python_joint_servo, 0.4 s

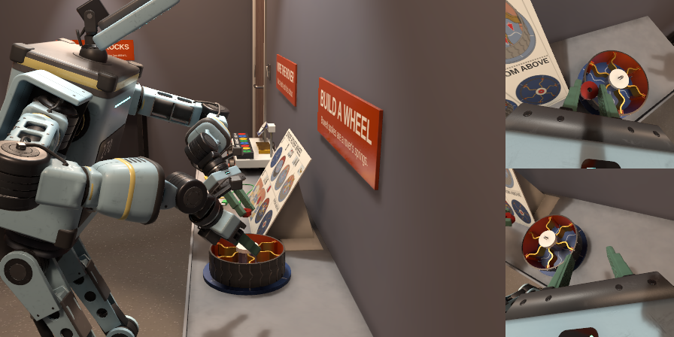R joints 81 84 -80 120 -99 31 -3, 470 -333 154, 55 44 -71, 62 -78 0, 60. L joints 92 19 -95 114 -152 67 73, 467 -60 136, 59 -41 -70, -56 -83 2, 31. Torso joints 467. Camera 496 -1443 630, -1 96 -27, 100 1 0
right.servo_j([1.419, 1.467, -1.404, 2.092, -1.731, 0.547, -0.053])
right.gripper.move(0.060)
left.servo_j([1.601, 0.335, -1.666, 1.994, -2.653, 1.177, 1.270])
left.gripper.move(0.031)
torso.move(0.467)

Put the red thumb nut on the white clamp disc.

right.servo_j([1.420, 1.467, -1.404, 2.093, -1.732, 0.548, -0.052])
left.servo_j([1.613, 0.109, -1.664, 1.755, -2.597, 1.085, 1.178])
left.gripper.move(0.021)
